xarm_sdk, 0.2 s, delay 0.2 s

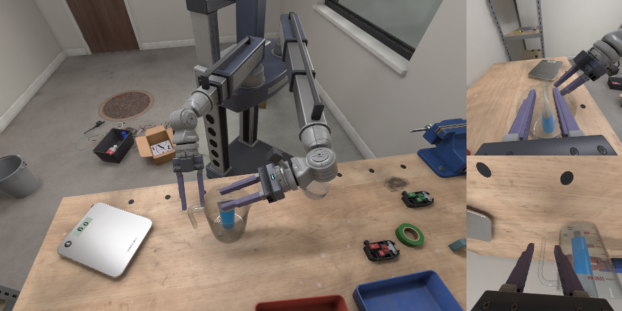R 257 -740 961, 49 -50 -72, 71 70 0, 40. L 354 -707 1043, -66 -65 -37, -70 71 0, 34. Camera 560 -920 1519, -43 52 -74, 79 61 -3
right.set_servo_cartesian([256.7, -740.4, 960.9, -179.6, 44.3, 134.8])
right.set_gripper_position(425)
left.set_servo_cartesian([354.4, -707.4, 1043.2, 180.0, -68.2, -135.3])
left.set_gripper_position(356)

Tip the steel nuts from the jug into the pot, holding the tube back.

right.set_servo_cartesian([255.7, -740.4, 949.4, -179.6, 45.3, 134.8])
left.set_servo_cartesian([354.7, -707.5, 1032.8, 180.0, -69.2, -135.3])
